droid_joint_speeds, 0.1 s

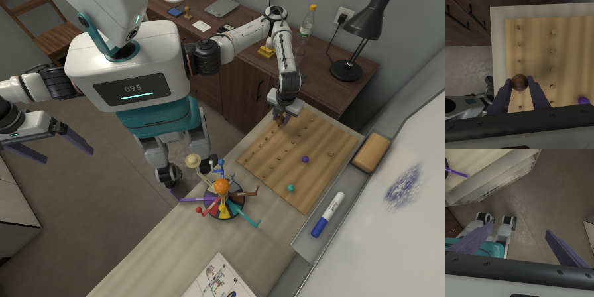R joints 127 61 -88 128 -53 105 -107, 283 -233 275, 0 0 -100, 0 -100 0, 128. L joints 91 120 -94 133 80 -97 -35, 171 513 70, -14 15 -98, 73 68 0, 39. Torso joints 367. Base. Camera 636 200 785, -47 5 -88, 19 98 -5

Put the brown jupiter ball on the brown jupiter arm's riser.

[0.01, 0.00, 0.03, 0.00, 0.02, 0.02, 0.01, 0.00, -0.19, -0.76, 0.74, -0.06, 0.58, -0.43, 0.69, 0.77, -0.006, 0.000, 0.000, 0.00]
